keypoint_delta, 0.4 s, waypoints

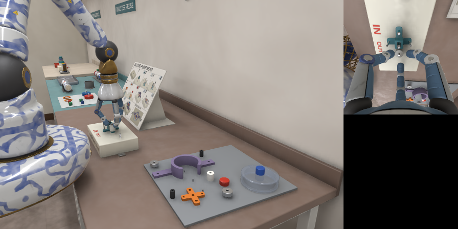R -220 318 887, -1 100 2, 100 1 -1, 31, tips 0 -24 147, 20 11 147, -19 11 146. Base. Camera 411, -1 31 95, 100 2 0

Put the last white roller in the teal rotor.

R585496433503501473500500525t500500500i501501499m498501500 B500500500
